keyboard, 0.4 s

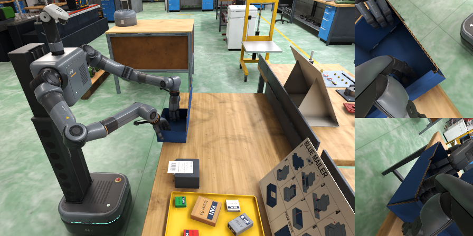R -110 798 1090, 29 95 -14, 16 9 98, 44, tips 17 21 124, 27 83 124, 6 79 125, -15 73 121. L -51 806 1334, 8 93 36, 7 -36 93, 80, tips 17 2 124, 28 -95 125, 6 -95 124, -17 -95 121. Base. Camera 843, -2 53 85, 100 4 0

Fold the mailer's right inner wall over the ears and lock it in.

R> d1 f1 x6 thumb 0 4 0 ring 0 5 0 L> z9
